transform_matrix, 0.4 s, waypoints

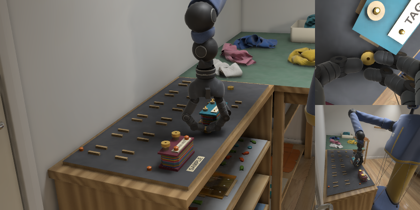R 533 1 24, 0 0 -100, -78 -63 0, 8, tips 0 -19 159, 15 19 161, -15 4 158. Base. Camera -189 1099 617, 60 -72 -36, -78 -62 -6
matrix: 0.632 -0.775 -0.005 0.533 -0.775 -0.632 0.003 0.001 -0.005 0.001 -1.000 0.024; gripper: 0.008; thumb: 0.000 -0.019 0.159; index: 0.015 0.019 0.161; middle: -0.015 0.004 0.158
base: 0.000 0.000 0.000

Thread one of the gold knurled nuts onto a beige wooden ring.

matrix: 0.632 -0.775 -0.005 0.534 -0.775 -0.632 0.004 0.001 -0.006 0.001 -1.000 0.056; gripper: 0.000; thumb: 0.000 -0.014 0.156; index: 0.015 0.013 0.158; middle: -0.015 0.005 0.158
base: 0.000 0.001 0.000
